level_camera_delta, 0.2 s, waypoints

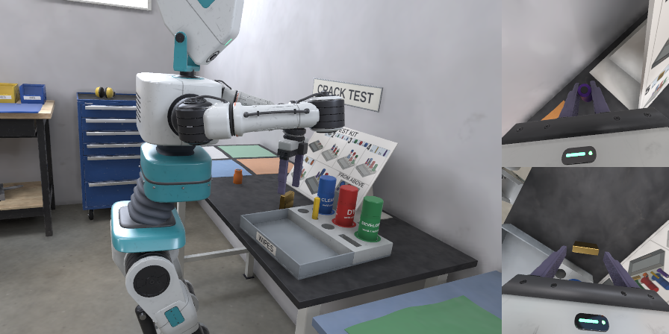R 160 407 1204, 0 100 0, 55 0 83, 93. L 291 419 1599, 56 82 -13, -22 0 -98, 26. Base. Camera 489, 2 28 96, 100 -8 0

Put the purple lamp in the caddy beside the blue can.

R500520500500500499498 L501501500500501499498 B499500500
